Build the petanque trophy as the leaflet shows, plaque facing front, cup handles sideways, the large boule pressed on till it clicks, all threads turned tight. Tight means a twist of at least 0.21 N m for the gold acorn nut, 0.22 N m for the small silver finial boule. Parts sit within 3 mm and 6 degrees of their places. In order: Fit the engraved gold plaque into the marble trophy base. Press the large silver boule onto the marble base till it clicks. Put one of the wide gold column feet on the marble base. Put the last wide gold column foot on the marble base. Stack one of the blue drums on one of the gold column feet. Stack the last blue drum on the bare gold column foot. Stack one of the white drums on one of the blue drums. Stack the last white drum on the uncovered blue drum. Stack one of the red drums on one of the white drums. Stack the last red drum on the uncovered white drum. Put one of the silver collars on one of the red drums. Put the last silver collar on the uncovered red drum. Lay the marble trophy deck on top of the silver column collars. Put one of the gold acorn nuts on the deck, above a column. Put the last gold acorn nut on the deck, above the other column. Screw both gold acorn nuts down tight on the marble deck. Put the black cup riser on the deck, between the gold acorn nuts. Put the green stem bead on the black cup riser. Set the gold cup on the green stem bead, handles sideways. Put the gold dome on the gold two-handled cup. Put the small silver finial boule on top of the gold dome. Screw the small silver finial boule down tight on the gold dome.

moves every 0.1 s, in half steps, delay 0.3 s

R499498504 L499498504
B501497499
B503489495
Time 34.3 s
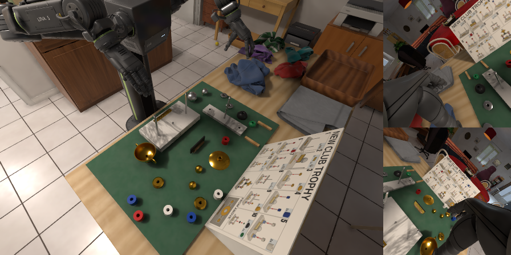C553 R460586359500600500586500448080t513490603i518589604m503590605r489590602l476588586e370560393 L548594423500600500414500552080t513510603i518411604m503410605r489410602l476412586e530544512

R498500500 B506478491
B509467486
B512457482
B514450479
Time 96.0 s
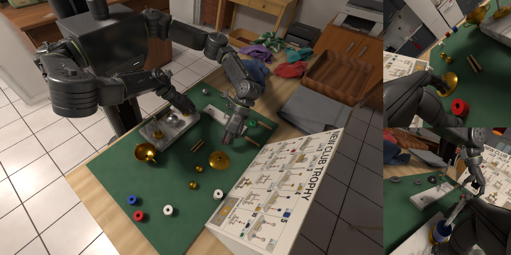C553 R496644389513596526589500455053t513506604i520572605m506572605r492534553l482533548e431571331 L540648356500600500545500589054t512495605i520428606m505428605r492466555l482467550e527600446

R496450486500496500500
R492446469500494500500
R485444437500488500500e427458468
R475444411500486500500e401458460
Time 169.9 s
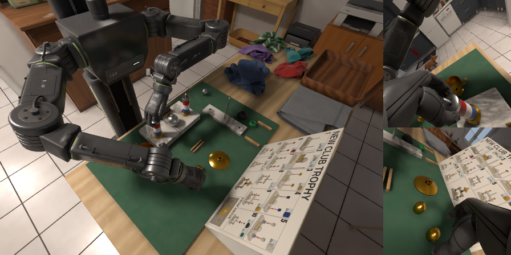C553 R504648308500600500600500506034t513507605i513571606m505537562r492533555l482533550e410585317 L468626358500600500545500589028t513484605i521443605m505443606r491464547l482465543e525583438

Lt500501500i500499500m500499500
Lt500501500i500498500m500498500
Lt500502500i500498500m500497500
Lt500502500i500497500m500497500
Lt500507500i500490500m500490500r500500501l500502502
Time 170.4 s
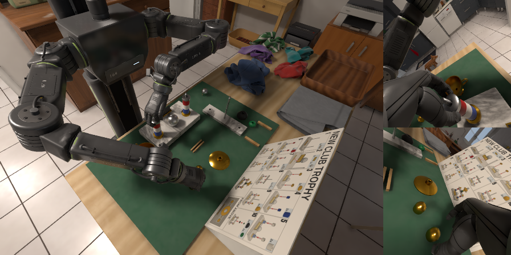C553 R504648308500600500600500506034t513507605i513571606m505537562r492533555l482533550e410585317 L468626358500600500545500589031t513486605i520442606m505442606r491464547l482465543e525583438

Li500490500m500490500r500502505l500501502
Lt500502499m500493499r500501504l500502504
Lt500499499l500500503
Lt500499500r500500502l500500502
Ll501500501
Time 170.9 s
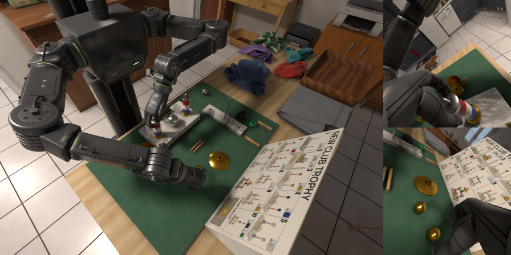C553 R504648308500600500600500506034t513507605i513571606m505537562r492533555l482533550e410585317 L468627358500600500545500590046t513492605i520433606m505433606r491465549l482466544e525583438

L500490502r500500502l500500501
L500472502r500500502l500500501
L512462500l500500501
L534460497
L564464495r500500501l501500501
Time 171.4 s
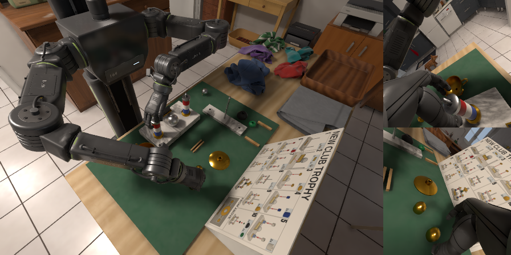C553 R504648308500600500600500506034t513507605i513571606m505537562r492533555l482533550e410585317 L468626358500600500545500589048t513491604i520431606m505431605r491466553l482467548e525583438

L598470494
L623480497r500501501e516502544
L639488500l500501501e517508546
L646498505
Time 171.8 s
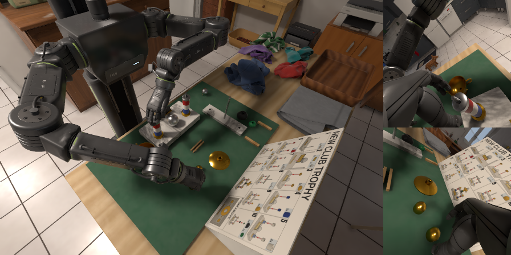C553 R504648308500600500600500506034t513507605i513571606m505537562r492533555l482533550e410585317 L472621357500600500545500589048t513491604i520431606m505431605r491466555l482467549e526581439

L649506511
L648518519
L645528526
L640536535502500500500
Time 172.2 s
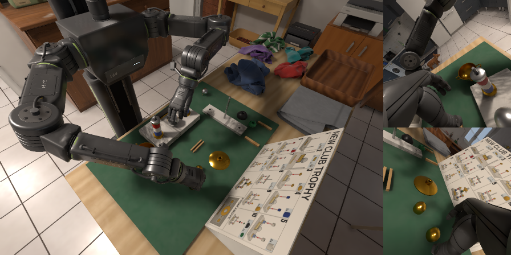C553 R504648308500600500600500506034t513507605i513571606m505537562r492533555l482533550e410585317 L492619357500600500545500589048t513491604i520431606m505431605r491467556l482467550e528582447

L637544541502502502500
L632552548507508507500e503530518
L627560555510514513500
L616568564513520518500e496528488
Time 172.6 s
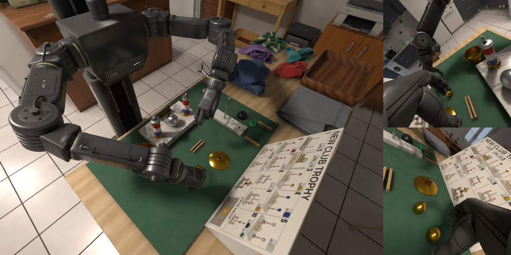C553 R504648308500600500600500506034t513507605i513571606m505537562r492533555l482533550e410585317 L515622360499600500545500589048t513491604i520431606m505431605r491467556l482468550e530587453

L602578574515522522500e495522479
L579584584515524522500e497510478
L551586592515524522500e497504490
L523576588513522518500e502502498
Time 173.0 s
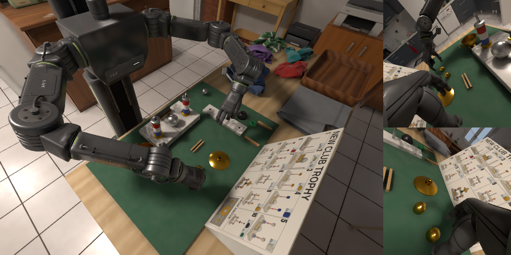C553 R504648308500600500600500506034t513507605i513571606m505537562r492533555l482533550e410585317 L535631368493600505550499587048t513491604i520431606m505431605r491467556l482468550e531592456

L495560577512518516500e502502512
L482540557510512511500
L483522535
L488510516503504504500
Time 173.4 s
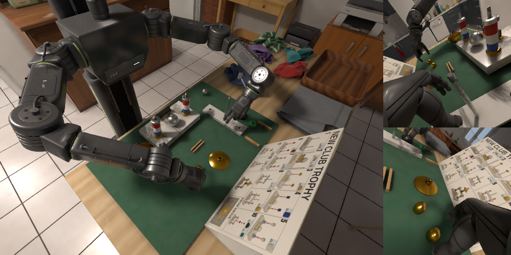C553 R504648308500600500600500506034t513507605i513571606m505537562r492533555l482533550e410585317 L545644382482597514561500579048t513491604i520431606m505431605r491467556l482468550e530593455

hold
L496500503
hold
hold
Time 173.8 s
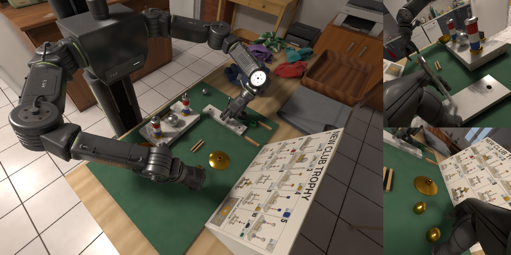C553 R504648308500600500600500506034t513507605i513571606m505537562r492533555l482533550e410585317 L543649389478596519565500576048t513491604i520431606m505431605r491467556l482468550e531593458

hold
hold
L496498501
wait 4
Lt500502500i499497500m500504499
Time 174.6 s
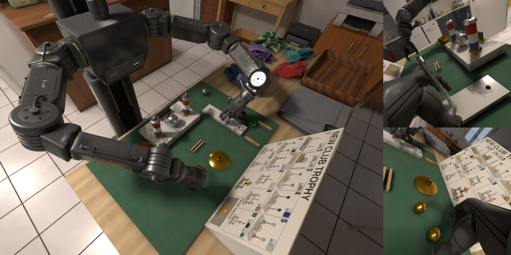C553 R504648308500600500600500506034t513507605i513571606m505537562r492533555l482533550e410585317 L542650389478596519565500576048t513491604i520431606m505431605r491467556l482467550e531594458

Lt500508501i497490501m499515491
Lt500514500i495485499m499530474
Lt500516499i495485498m500527467
Lt500511498i495491497m501515469
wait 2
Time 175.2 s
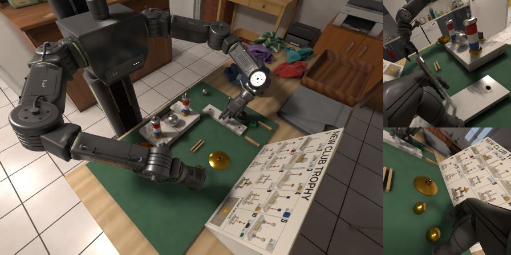C553 R504648308500600500600500506034t513507605i513571606m505537562r492533555l482533550e410585317 L542649389478596519565500576052t513499605i518420607m504449594r491467556l482468550e531594458

hold
Lm500500499
hold
hold
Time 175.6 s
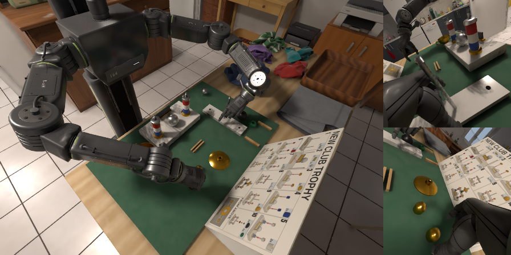C553 R504648308500600500600500506034t513507605i513571606m505537562r492533555l482533550e410585317 L542649389478596519565500576060t513510603i513411604m505464563r491467556l482468550e531594458

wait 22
L498504500t500491501i500510502
L496512501i500511502
L496520501t500492501i500509501
L496524501t500494500i500505500
L498530500t500495500i500505500
L498534500t500495500i500505500
L498530500t500495500i500505500
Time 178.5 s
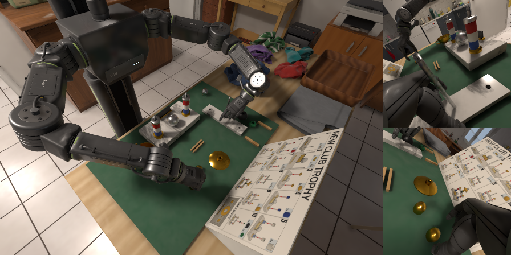C553 R504648308500600500600500506034t513507605i513571606m505537562r492533555l482533550e410585317 L542651389478596519565500576046t513502604i513422605m505464563r491467556l482468550e531594457

L496522503t500495500i500505500
Li500501500
L498504502t500495500i500506500
Lt500484499i501518498m500500498r500500498l501499498
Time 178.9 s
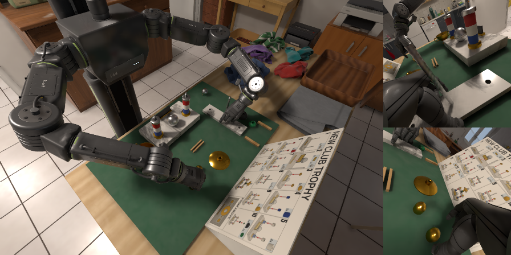C553 R504648308500600500600500506034t513507605i513571606m505537562r492533555l482533550e410585317 L542656388477596519566500576037t513496604i513428605m505464563r491467556l482468550e530597456

Lt501473496i502529494m500500497
Lt502470495i503530493r500500497l501500498
Lt502468493i504532492m500500497l500500498
Lr500500498
Lm500500497r500500498l500500498
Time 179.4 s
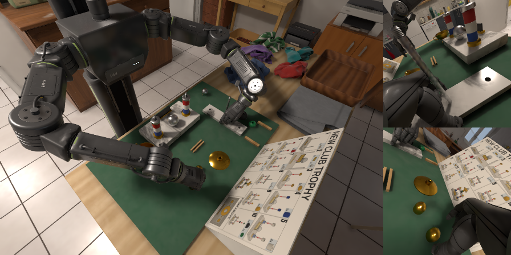C553 R504648308500600500600500506034t513507605i513571606m505537562r492533555l482533550e410585317 L542657388478596519566500576033t513493604i512430605m505463560r491467554l482467548e530598456

Lr500500498
hold
Lm500500498r500500498l501499498
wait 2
L498476502500492500500m500499498r500499498l500499499
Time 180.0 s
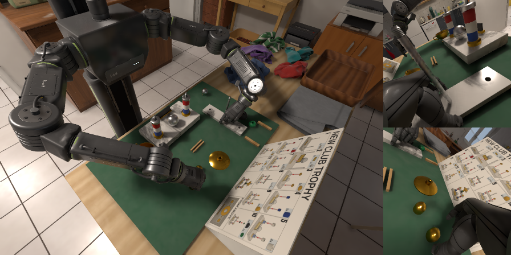C553 R504648308500600500600500506034t513507605i513571606m505537562r492533555l482533550e410585317 L542657388478596519565500576033t513492604i513430605m505463555r492467550l482466545e530598456

L496452503500484500500
L496422499500472500500e510458539
L491402495500462498500e509448551
L487390492500454500500e508440555
L482386486500450500500e504444554
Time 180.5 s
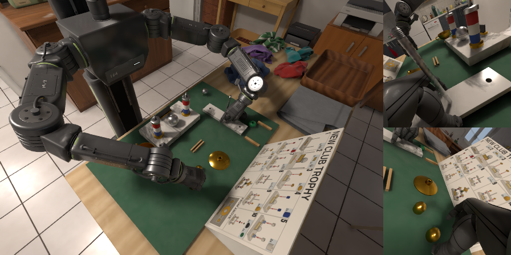C553 R504648308500600500600500506034t513507605i513571606m505537562r492533555l482533550e410585317 L542654388477596518562500579033t512492604i514430605m505462553r492466548l482465543e530597458

L475386483498448502500e501440548
L467390478498446500500
L456396478498446502500t504469493m500500499r500499499l500500499
L448402477498448500500
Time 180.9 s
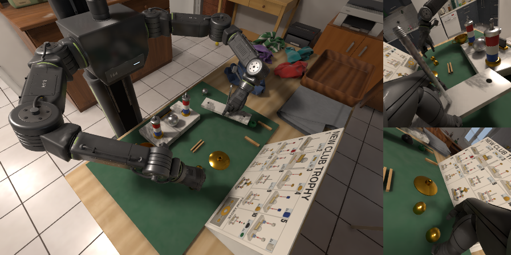C553 R504648308500600500600500506034t513507605i513571606m505537562r492533555l482533550e410585317 L541638387474596513541499591033t512492604i514430605m505462553r492466548l482465543e532588467

L434410477498448502500
L424418475498448502500
L414428476498448502500
L406436477498448502500e483430508
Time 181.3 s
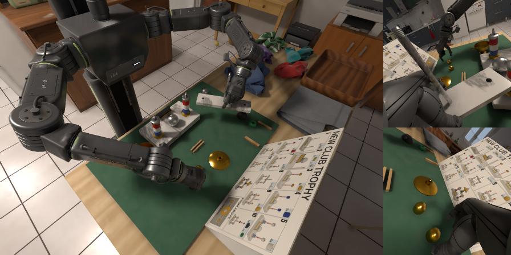C553 R504648308500600500600500506034t513507605i513571606m505537562r492533555l482533550e410585317 L534623383472596504514500599033t512492604i514430605m505462552r492465547l482465543e531579474

L400448482498448500500
L395458485498448500500
L391468487498448502500t504469493r500499500
L389478489500448502500
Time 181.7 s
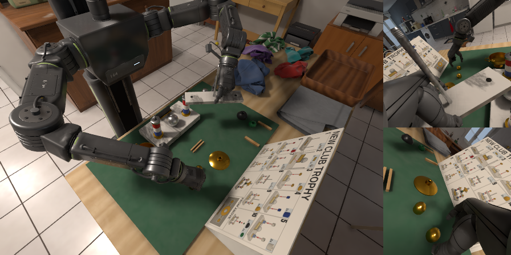C553 R504648308500600500600500506034t513507605i513571606m505537562r492533555l482533550e410585317 L522613378472596496486500599033t513492605i514430605m505462552r492465547l482465542e529570478

L388488492500448502500
L386498494500448502500
L387510498500448502500
L393522499498448502500
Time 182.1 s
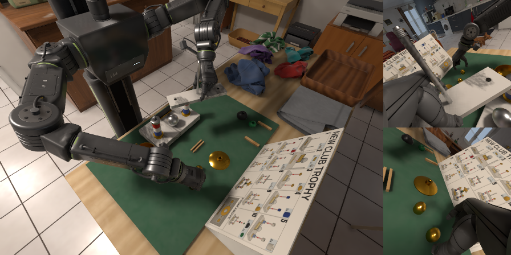C553 R504648308500600500600500506034t513507605i513571606m505537562r492533555l482533550e410585317 L505609376474596489459500591033t514492605i514430605m505462552r492464547l482465542e525558476

L411532503498454500500e469460407
L436536503498462500500e474478417
L462528503498474500500e482488442
L480516503
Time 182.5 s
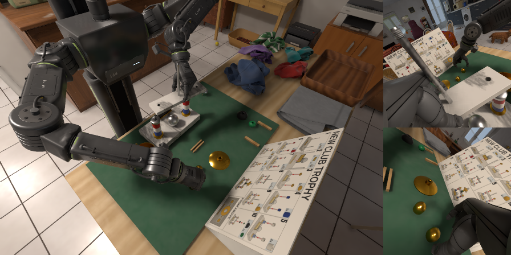C553 R504648308500600500600500506034t513507605i513571606m505537562r492533555l482533550e410585317 L489611375478596482436499577033t514492605i513430605m505462552r492464547l482465542e521548466

hold
hold
hold
hold
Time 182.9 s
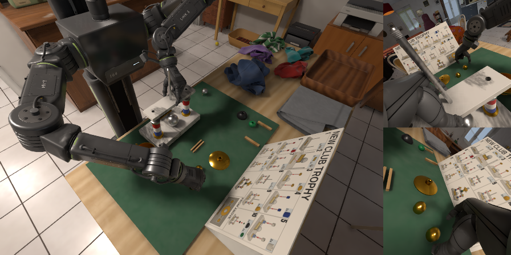C553 R504648308500600500600500506034t513507605i513571606m505537562r492533555l482533550e410585317 L483615375481596479426500567033t514492605i513430605m505462552r492464547l482465542e518545455

hold
L501498504
L503502506500498500500
L503506506
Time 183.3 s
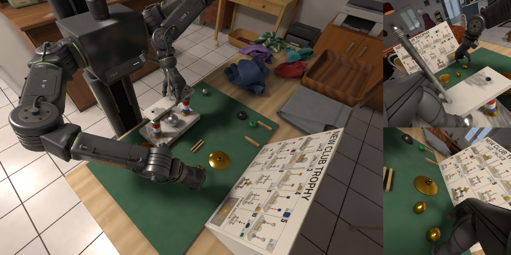C553 R504648308500600500600500506034t513507605i513571606m505537562r492533555l482533550e410585317 L482616375481596479425500567033t514492605i513430605m505462552r492464547l482465542e517545455

L501510504
L500510502
L498512502
L500510502
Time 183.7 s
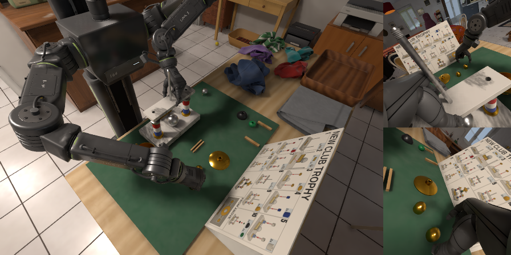C553 R504648308500600500600500506034t513507605i513571606m505537562r492533555l482533550e410585317 L483616375481596478425500566033t514492605i513430605m505462552r492464547l482465542e518546455

L499510504
L499510504
L498510502
L498510502
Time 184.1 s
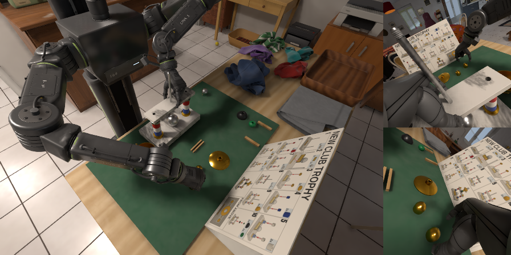C553 R504648308500600500600500506034t513507605i513571606m505537562r492533555l482533550e410585317 L483619375481596479425500566033t514492605i513430605m505462552r492464547l482465542e518547453

L498512502
L498512502
L500510502
hold
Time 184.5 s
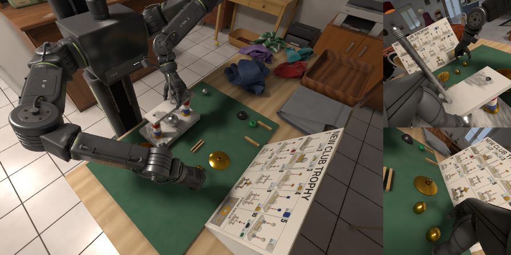C553 R504648308500600500600500506034t513507605i513571606m505537562r492533555l482533550e410585317 L483621375481596478425500566033t514492605i513430605m505462552r492464547l482465542e519548452

hold
hold
hold
R498516502t500505500i500496500 L498502502t501484498i501517498
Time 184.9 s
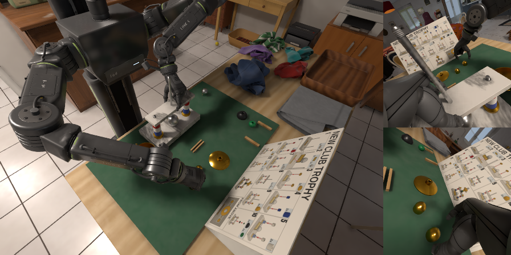C553 R504648308500600500600500506034t513507605i513571606m505537562r492533555l482533550e410585317 L483623375481596478425500566033t514492605i514430605m505462552r492464547l482465542e519550451

R501534504 Lt499500500i500501500
R499546504 Lt500501500i500499500
R499548504t500504500i500495500 Lt500501500i500498500
R498538502t500504500 Lt500501500i500498500
R500526502t500504500i500495500 Lt500502500i500498500
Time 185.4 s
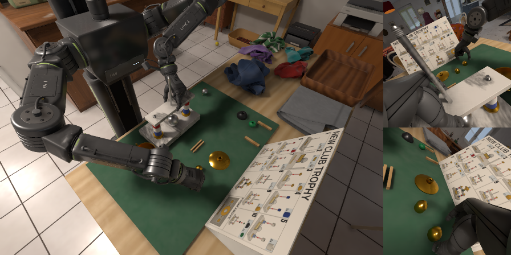C553 R504651308500600500600500506028t513511605i513568606m505537562r492533555l482533550e410586317 L483623375481596478425500566036t514494604i513429605m505462552r492464547l482465542e520550451

Rt500504500i500494500 Lt500507500i500493500m500501504r500500502l500501503
Rt500504500i500494500 Lt499507500m500500505r500501503
R498500502t500505500i500494500 Lt499504500m500500505r500502506l500501505
Rt500505500i500493500 Li499499500m500500505l500501503
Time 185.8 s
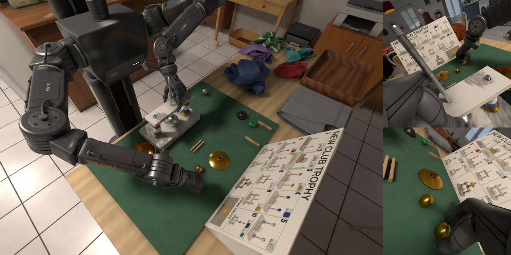C553 R504657308500600500600500506022t513515605i513563606m505536562r492533555l482533550e411590318 L483623375481596478425500566039t514496604i513426605m505463552r492464547l482465543e520550451

Rt500505500i500493500 Lm500500505r500500503
Rt500501499i500497499 Lm500500504r500500502l500500501
Rt500506499i501493498m500500499l501500499 Lt500499500m500500502r500500502l501500502
Rt500511497i501489496m500500497r500500498l501500498 Ll501500502
